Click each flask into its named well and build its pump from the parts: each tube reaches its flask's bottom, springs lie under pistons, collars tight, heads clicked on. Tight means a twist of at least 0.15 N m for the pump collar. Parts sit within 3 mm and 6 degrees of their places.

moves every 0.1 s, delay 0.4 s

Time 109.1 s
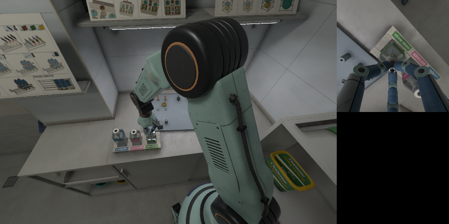C549 R471650345501600499406500466008t500487646i510506646m489506646e510525299

Rt500506497i493495496m507496496
Rt500501499i499499499m501499499
Rt500498500i501501500m499501500
Rt500496500i503502500m497502500
Ri503502500m497502500
hold
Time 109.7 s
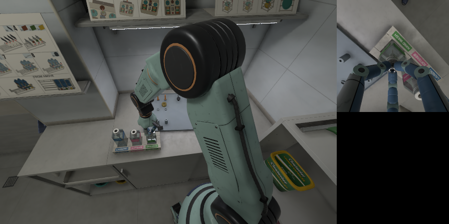C549 R471651345501600499406500466009t500486646i510506647m489506646e510525299

Ri503502500
Rm499501500
hold
hold
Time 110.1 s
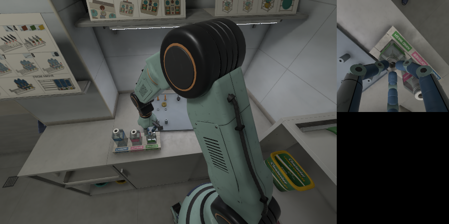C549 R471651345501600499406500466017t500483646i513508647m486508646e510525299

R501492502t500496500i503502500m497502500
R502483507500501500500
R504479521501502500500
R506480536502504501500
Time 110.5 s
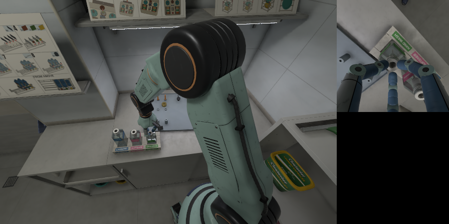C549 R471651345501600499406500466019t500483646i515509647m485509646e510525299

R509483549503507501500
R511487558504510502500
R512491562505511502500
R513494564506512502500
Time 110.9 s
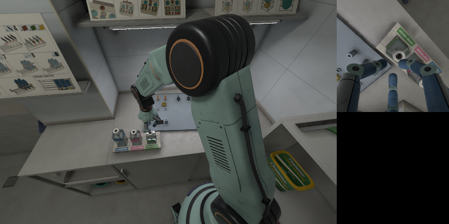C549 R474641357500600501404500471026t500479646i518511647m482510646e513524300

R513498565506512502500
R512501564506511503500
R512505565506511503500
R512508563506512503500
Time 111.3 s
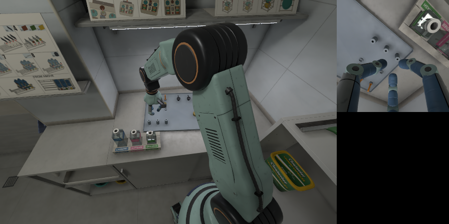C549 R479638380498600507401499485026t500479646i518511647m482511647e515531310

R512512563506512504500
R512516562507511504500
R511523559506511504500
R509529554506510504500
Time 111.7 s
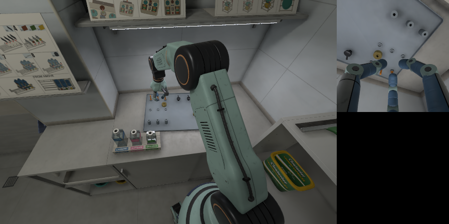C549 R485640412495599516400494505026t500479646i518511647m482511647e516544325

R508535543505508503500
R505536529503505502500
R502531517502503501500
R500523507502501501500
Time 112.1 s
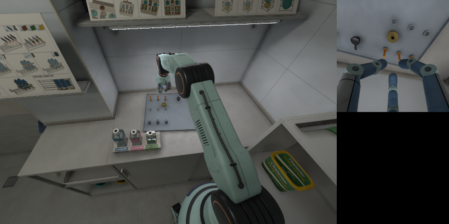C549 R490650436493597524403488520026t500479646i518511647m482511647e518568339

R499511502
hold
hold
hold
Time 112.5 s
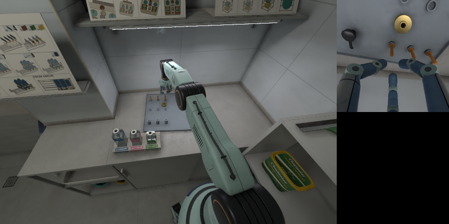C549 R492661443492596526404486523026t500479646i518511647m482511647e519586344

R501511500
R502520499
R502524499500501499500
R501521500
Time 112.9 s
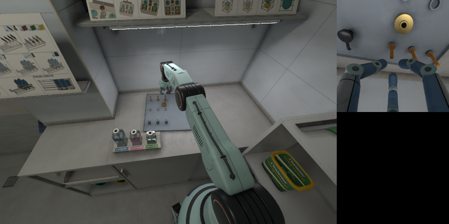C549 R491662443492596526404486523026t500479646i518511647m482511647e519586344

R500520500
R500517500
R500509500
hold
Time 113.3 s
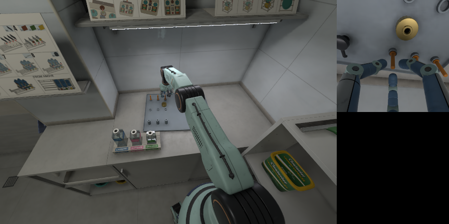C549 R492672443493596526404487524026t500479646i518511647m482511647e519591345

hold
R500500500t500504500i496497500m504497500
hold
Rt500504500i496497500m504497500
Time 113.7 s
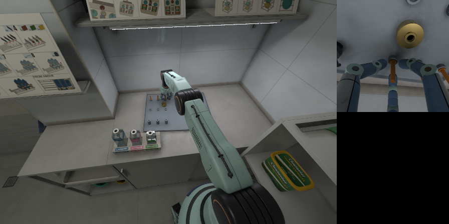C549 R492676443493596527404487524026t500479646i518511647m482511647e519594345

Rt500504500i495497500m505498500
Rt500504500i495497500m505498500
Rt500504500i495497500m505498500
Rt500504500i495497500m505497500
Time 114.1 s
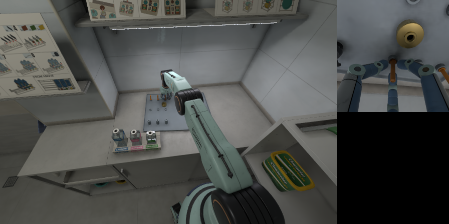C549 R492676443493596527404487524018t500483646i514508647m485508647e519594345

Rt500504500i495497500m505497500
Rt500501499i497499498m502498498
Rt500504497i493496495m506496495
Rt500507496i490494493m510494493
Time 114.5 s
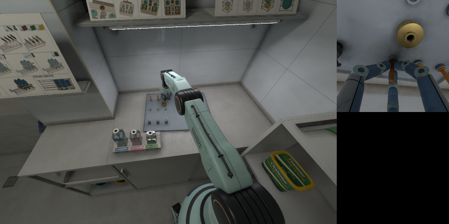C549 R492676443493596527404487524007t500487647i509505647m490506647e519594345

Rt500509496i489494493m511494494
Rt500508496
Ri490494494
hold
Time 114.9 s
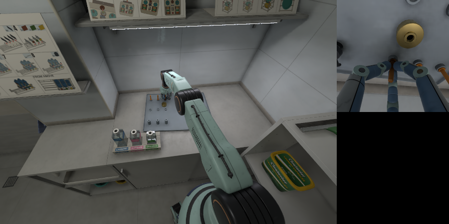C549 R492676443493596526404487524004t500488646i508505646m492505646e519594345

hold
R499489500
R499476500500499500500
R498461496500498500500
R495450491499496500500
R489444482499492499500
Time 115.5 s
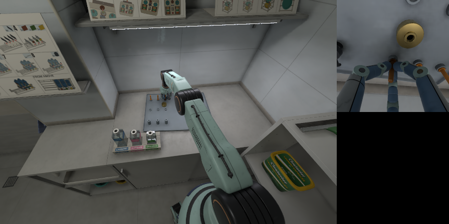C549 R492675443493596526404487524004t500488646i508505646m492505646e519593345

R484444474498489498500
R479448465498488498500
R475454458498487499500
R472462453498487499500i491493494
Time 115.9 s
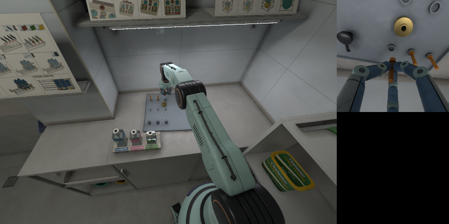C549 R489654439492596526402487517004t500488646i508505646m492505646e518574341

R469468450497487498500
R468474448497487498500
R467479447498487499500
R466483445498486499500
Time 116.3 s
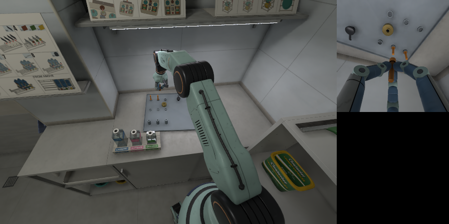C549 R479633421489597523401489498004t500488646i508504646m492505646e515551329

R465487443498486499500
R465491444498487500500
R465494444498487500500
R465497443498487500500
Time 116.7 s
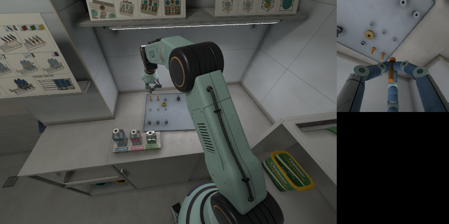C549 R464623398487598518403491479004t500488646i508504646m492504646e512536314

R465500444498487500500
R465504443498487500500
R467508445498488500500
R470512450499491500500
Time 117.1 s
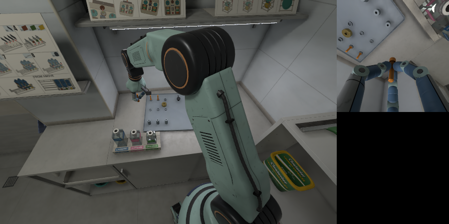C549 R450621376485598515408491463004t500488646i508504646m492504646e509527302

R474517457499494500500
R482518471499496501500
R490516484
R496510494
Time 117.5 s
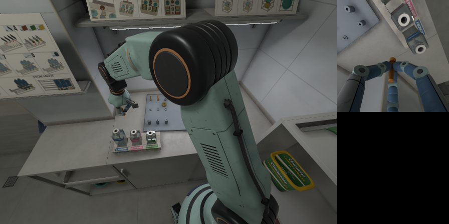C549 R434624349483598510417491445004t500488646i508504646m492504646e504525293

R499503499
hold
hold
R500500500
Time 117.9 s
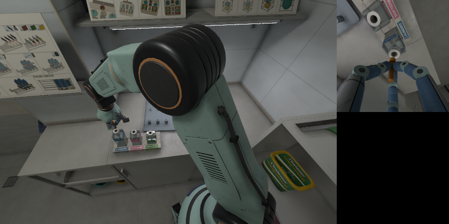C549 R428630341482598509419490443004t500488646i508504646m492504646e501526291

R500502500501500499500
R499505499t500509496i491492495m509494495
R499506499501500499500
R499506499502500499500
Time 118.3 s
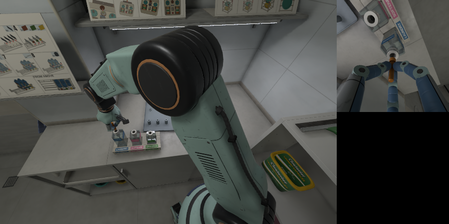C549 R428630341482598509419490443004t500488646i508504646m492504646e501526291

R500505499
R500505500
R500506500
R500506500
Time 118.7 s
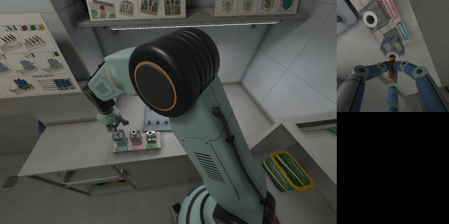C549 R428632340483598511419493442004t500488646i508504647m492504646e499526291

R500506500
R501506500
R500505500
R500505500
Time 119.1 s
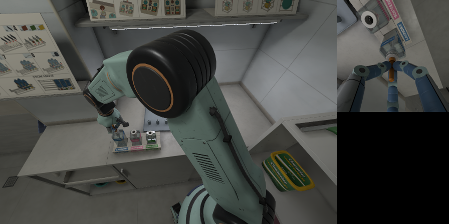C549 R428635340484598511419493442004t500488646i508504647m492504646e499527292

hold
hold
hold
Rt500505498i495496497m504497498
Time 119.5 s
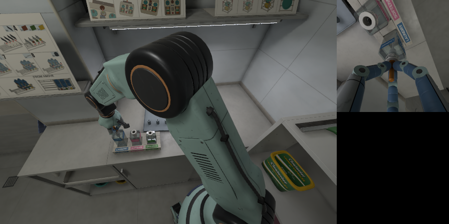C549 R428638340484598511419493442004t500488646i508504647m492504646e498528292

Rt500500501i499500500m501500500
Rt500498500i502501500m498501500
Rt500496499i504502499m497502499
Rt500495499i507504499m494504499
Ri505504500
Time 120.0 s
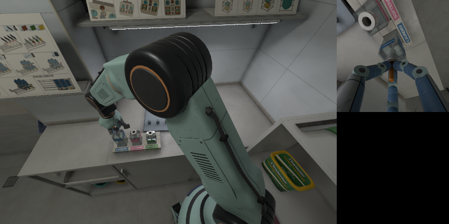C549 R428638340484598511419493442005t500487647i509504647m492504647e498528292

Rt500500501
Rt500501500m498501501
hold
hold
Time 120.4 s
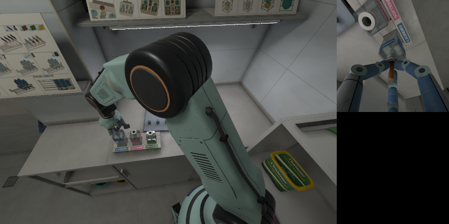C549 R428638340484598511419493442015t500482646i514507646m488507646e498528292

R500490500t500496500i503502500m497502500
R500479500
R500475501
R502477504
R507481516500502500500
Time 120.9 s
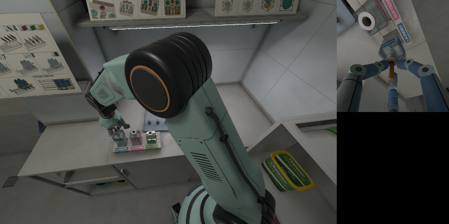C549 R428637340484598511419493442019t500483646i515509647m485509647e498527292

R513485529501503500500
R520491542501506500500
R525495553501510500500
R528501558501513501500
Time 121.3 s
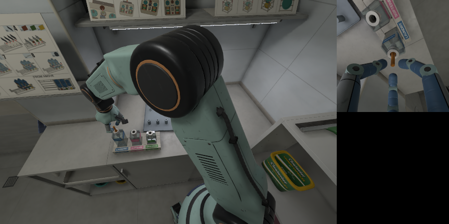C549 R428627342483598511418493443026t500479646i518510647m482511647e502525291

R528504560502514501500
R528508560503514501500
R528510559503514502500
R528512559503514502500
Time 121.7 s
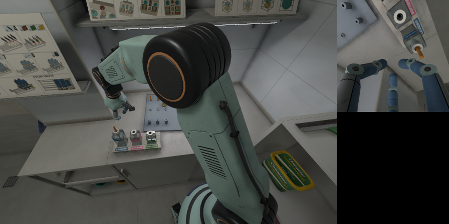C549 R438623362485598514412493453026t500479646i518510647m482511647e505527299

R528515560503514502500
R528518558503514502500
R528520558503514502500
R526523557503514503500
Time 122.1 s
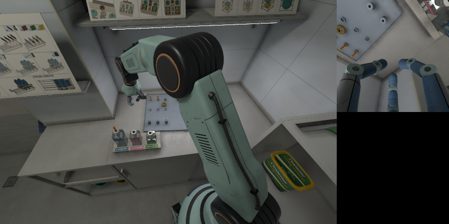C549 R453627391486597521404491475026t500479646i518511647m482511647e507536312

R526527556503514503500
R525533554503514503500
R522537549503513503500
R518540539503510503500
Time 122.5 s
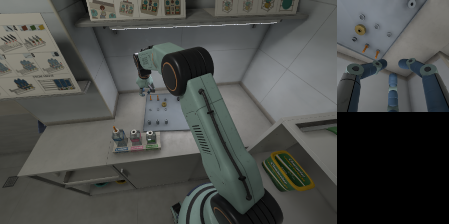C549 R465636417487596526401488495026t500479646i518511647m482511647e509550326

R513539528503506502500
R506532516502503501500
R501523507
R499512502
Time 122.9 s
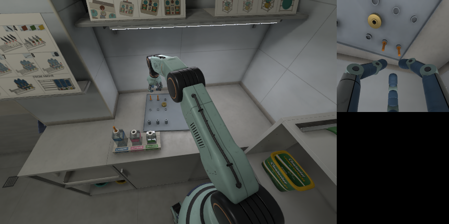C549 R476651437489595530402484513026t500479646i518511647m482511647e512574339

hold
hold
hold
R499510500
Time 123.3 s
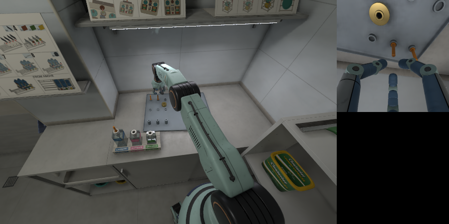C549 R478661442489594532403483515026t500479646i518511647m482511647e513585342

R499520500
R499525500
R499522500
R500520500
